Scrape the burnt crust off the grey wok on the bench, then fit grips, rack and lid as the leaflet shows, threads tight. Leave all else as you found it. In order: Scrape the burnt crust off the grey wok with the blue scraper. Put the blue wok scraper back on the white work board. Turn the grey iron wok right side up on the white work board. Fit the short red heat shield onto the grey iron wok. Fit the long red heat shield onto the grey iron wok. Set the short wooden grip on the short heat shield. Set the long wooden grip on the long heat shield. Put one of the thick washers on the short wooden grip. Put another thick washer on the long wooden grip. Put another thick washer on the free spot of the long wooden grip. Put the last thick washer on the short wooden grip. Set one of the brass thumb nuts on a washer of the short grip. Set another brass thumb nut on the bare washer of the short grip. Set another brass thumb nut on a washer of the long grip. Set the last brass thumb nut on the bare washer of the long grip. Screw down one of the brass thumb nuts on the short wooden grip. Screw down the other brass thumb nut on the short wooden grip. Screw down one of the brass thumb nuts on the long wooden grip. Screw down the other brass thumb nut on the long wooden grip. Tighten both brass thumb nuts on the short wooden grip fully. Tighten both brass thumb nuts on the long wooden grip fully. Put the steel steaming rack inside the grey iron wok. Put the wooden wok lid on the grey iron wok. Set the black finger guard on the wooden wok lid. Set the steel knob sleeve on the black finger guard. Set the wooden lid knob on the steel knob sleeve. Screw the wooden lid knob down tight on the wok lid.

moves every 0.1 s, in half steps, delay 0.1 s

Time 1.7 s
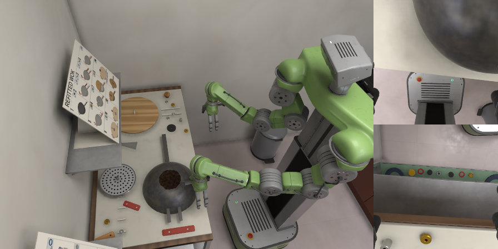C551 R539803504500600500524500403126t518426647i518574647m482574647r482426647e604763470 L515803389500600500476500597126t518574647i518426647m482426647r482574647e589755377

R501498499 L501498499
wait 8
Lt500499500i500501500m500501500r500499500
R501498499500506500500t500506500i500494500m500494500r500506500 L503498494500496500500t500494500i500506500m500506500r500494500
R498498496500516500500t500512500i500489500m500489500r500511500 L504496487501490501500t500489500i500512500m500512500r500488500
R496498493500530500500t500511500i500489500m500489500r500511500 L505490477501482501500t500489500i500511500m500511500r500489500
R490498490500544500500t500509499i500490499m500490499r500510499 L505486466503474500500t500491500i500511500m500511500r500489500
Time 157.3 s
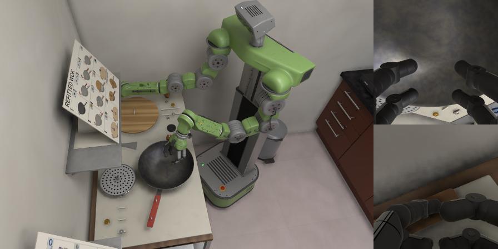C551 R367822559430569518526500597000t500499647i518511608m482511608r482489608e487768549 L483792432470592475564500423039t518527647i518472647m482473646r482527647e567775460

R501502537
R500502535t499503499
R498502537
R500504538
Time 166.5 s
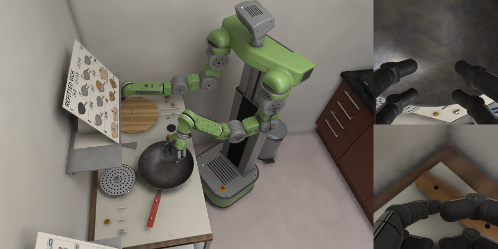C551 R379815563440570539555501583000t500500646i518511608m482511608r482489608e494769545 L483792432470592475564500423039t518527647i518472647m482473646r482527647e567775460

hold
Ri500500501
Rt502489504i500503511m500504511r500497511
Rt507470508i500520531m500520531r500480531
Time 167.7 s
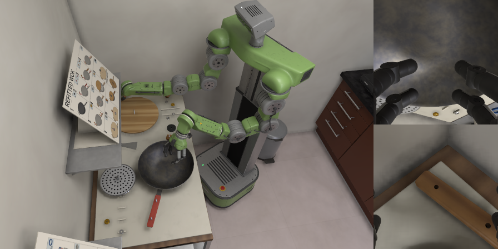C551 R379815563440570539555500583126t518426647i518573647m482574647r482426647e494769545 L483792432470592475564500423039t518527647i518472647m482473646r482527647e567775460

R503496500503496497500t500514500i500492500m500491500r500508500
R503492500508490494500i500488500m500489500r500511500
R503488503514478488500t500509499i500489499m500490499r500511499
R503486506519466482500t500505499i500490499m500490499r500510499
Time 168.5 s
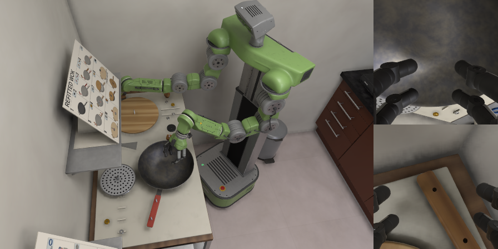C551 R379811565441573533519473594088t518445646i518549646m482549647r482450647e494767547 L483792432470592475564500423039t518527647i518472647m482473646r482527647e567775460

R503478506532446472500t500508500i500487487m500488488r500513488
R502480507530446474500t500508499i500488487m500488486r500513486
R502478507529446475500t500509494i500496493m500494492r500506492
R502478507529444475500t500509491i500497496m500496495r500503495
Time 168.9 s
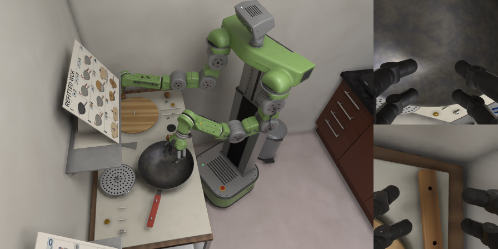C551 R379808566443578528477453585060t518456645i518532633m482533633r482468633e492764548 L483792432470592475564500423039t518527647i518472647m482473646r482527647e567775460

R503480506529442478500t500510488i500498498m500498498r500502498
R503478506529442481500t500510493i500498499m500499499r500501499
R503480506529442481500t500506500i500490497m500491497r500509497
R502478507528442479500t500498500i500499500m500499500r500501500
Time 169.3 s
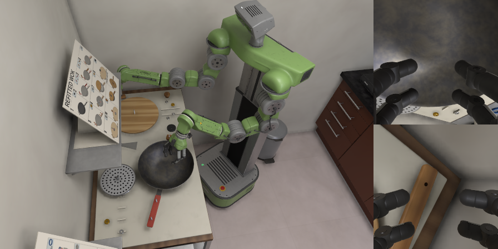C551 R379803567446581521436444552042t518470635i518528630m482528630r482472630e490760551 L483792432470592475564500423039t518527647i518472647m482473646r482527647e567775460

R503482506528440479500t500500496
R503484506526440481500t500501496i500502501m500502501r500498501
R503494506526440484500t500504499i500493498m500493498r500507498
R502500507525440485500t500499500i500501500m500501500r500499500
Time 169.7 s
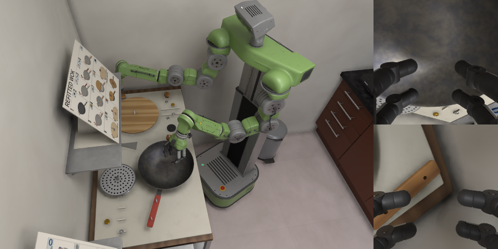C551 R379801568449585515415448510040t518470632i518526630m482527630r482473630e488757553 L483792432470592475564500423039t518527647i518472647m482473646r482527647e567775460

R503508506525438488500t500500499
R502512507525438488500i500505501
R502516507524438489500t500501499
R503516506524438489500
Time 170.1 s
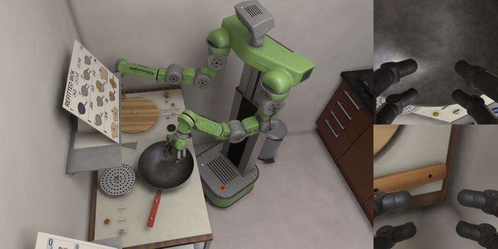C551 R379804569451587509416456469043t518470631i518529630m482529630r482471630e487757555 L483792432470592475564500423039t518527647i518472647m482473646r482527647e567775460

R503518506524436489500
R503516506525436491500
R503516506524436492500
R503516506521436495500
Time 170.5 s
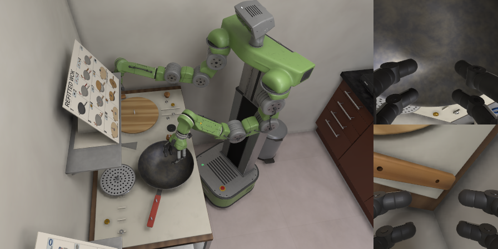C551 R379808570455589503436470429043t518470631i518529630m482529630r482471630e484757557 L483792432470592475564500423039t518527647i518472647m482473646r482527647e567775460

R502516507520436497500
R502516507521436498500
R503516506521436498500
R503516506520436499500
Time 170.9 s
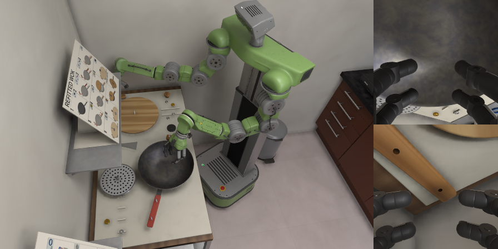C551 R379812571458591495480486403043t518470631i518529630m482529630r482471630e482758561 L483792432470592475564500423039t518527647i518472647m482473646r482527647e567775460

R503516506518438498500
R503516506517442499500
R503512503514454500500
R503510503511468500500
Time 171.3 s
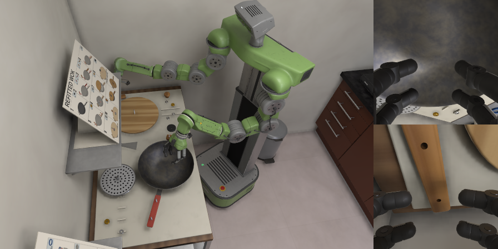C551 R379816572461592490516496401043t518470631i518529630m482529630r482471630e480757563 L483792432470592475564500423039t518527647i518472647m482473646r482527647e567775460

R503506503506482500500
R504504501
R504500498500498500500
hold
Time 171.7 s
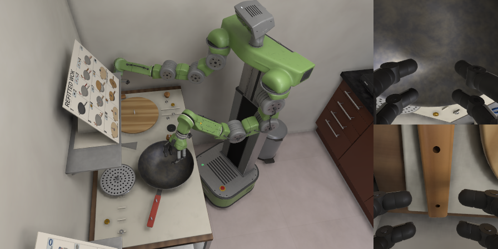C551 R379817573463592489527500404043t518470631i518529630m482529630r482471630e478757564 L483792432470592475564500423039t518527647i518472647m482473646r482527647e567775460

hold
R503498500
hold
R499504499
R494510497
R490520496
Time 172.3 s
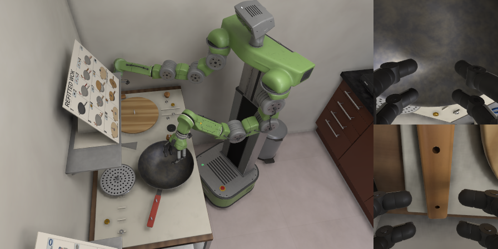C551 R378818573463592489528500404043t518470631i518529630m482529630r482471630e478757564 L483792432470592475564500423039t518527647i518472647m482473646r482527647e567775460

R489526495
R491526495
R497520497
R501518499
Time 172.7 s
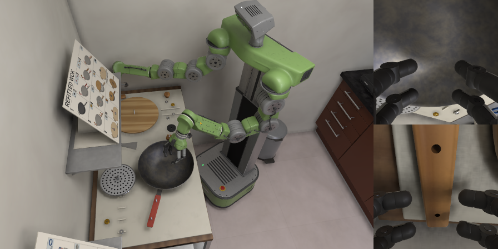C551 R376824572463592489528499404043t518470631i518529630m482529630r482471630e475756564 L483793432470592475564500423039t518527647i518472647m482473646r482527647e567775460

R503514500
R503510500
R503504500
R504502498
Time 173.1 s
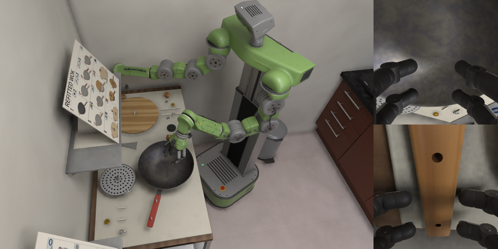C551 R376827572463592489528500404043t518470631i518529630m482529630r482471630e474756564 L483792432470592475564500423039t518527647i518472647m482473646r482527647e567775460

hold
Rt500507500i500495500m500495500r500505500
Rt500512500i500489500m500489500r500511500
Rt500503499i500497499m500497499r500503499
R503498500t500503498i500493497m500493497r500507497
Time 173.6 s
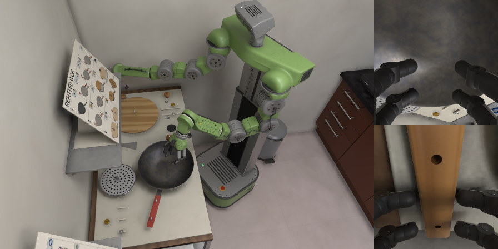C551 R376827572463592489528500404032t518477631i518525630m482524631r482475630e474756564 L483792432470592475564500423039t518527647i518472647m482473646r482527647e567775460

Rt500504497i500491496m500492496r500507496
Rt500502499i500496499m500497499r500502499
Rt500504499i500495499m500498500r500502500
Rm500499501r500501501
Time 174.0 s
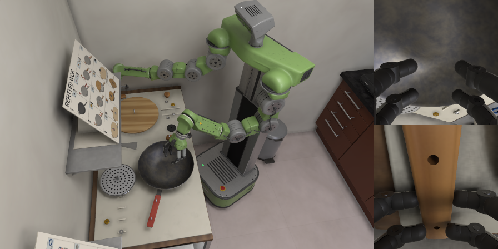C551 R376827572463592489528500404028t518478629i518522629m482517628r482482628e474757564 L483792432470592475564500423039t518527647i518472647m482473646r482527647e567775460

Rt500505499i500494499m500498500r500502500
Rt500505499i500493498m500498500r500503500
hold
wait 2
R504496498 L508498488
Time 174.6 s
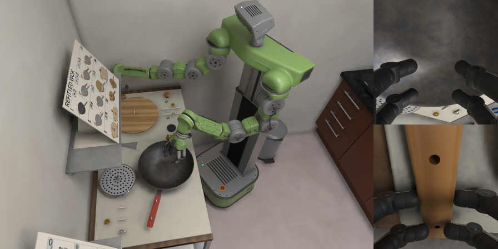C551 R376827572463592489528500404027t518479630i518523630m482515628r482485628e474756564 L483792432470592475564500423039t518527647i518472647m482473646r482527647e567775460

R504492498 L513498471
R507486498 L524500445
R513476495r500499500 L533500421
R526464486i500493498 L543498398
